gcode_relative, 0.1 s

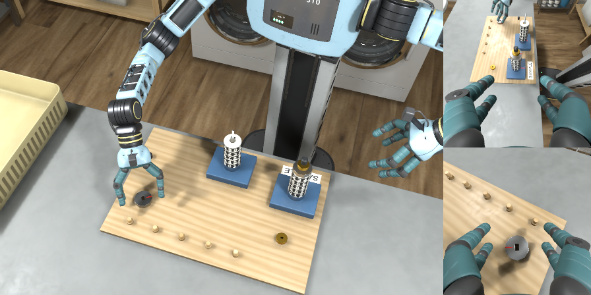R 653 -192 61, 51 42 -76, 64 -77 0, 84, tips 19 -50 131, 19 50 131, -19 50 131, -19 -51 131. L 425 319 279, 11 -65 -75, -99 -17 0, 71, tips 19 44 131, 19 -44 131, -19 -44 131, -19 44 131. Camera 1116 266 1111, -53 -26 -81, -44 90 0

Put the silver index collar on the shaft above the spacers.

T1 G91 G1 X-0.4 Y-0.1 Z-1.3 A0.0 B0.0 C0.3 S80.5
T1 M100 (thumb) 0.0 5.6 0.0
T1 M100 (index) 0.0 -5.7 0.0
T1 M100 (middle) 0.0 -6.2 0.7
T1 M100 (ring) 0.0 6.5 0.0
T2 G91 G1 X0.0 Y0.0 Z0.0 A0.0 B0.0 C0.0 S71.5
